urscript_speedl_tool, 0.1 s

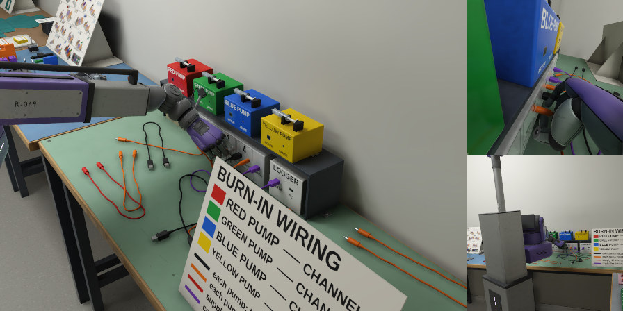R -22 679 1155, 48 86 19, 54 -12 -83, 5, tips 17 31 104, 18 65 105, 6 36 86, -9 31 76, -18 32 67. Base. Camera 1530, 0 51 86, 100 1 0

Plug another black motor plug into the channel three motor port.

speedl(in_tool([-0.027, 0.018, -0.117, 0.10, -0.07, -0.15]), a=5)
rq_move(235)
set_thumb([0.000, 0.000, 0.000])
set_index([0.000, 0.000, 0.000])
set_middle([0.000, 0.000, 0.000])
set_ring([0.003, -0.004, 0.009])
set_little([0.000, 0.000, 0.000])
set_base([0.000, 0.000, 0.00])
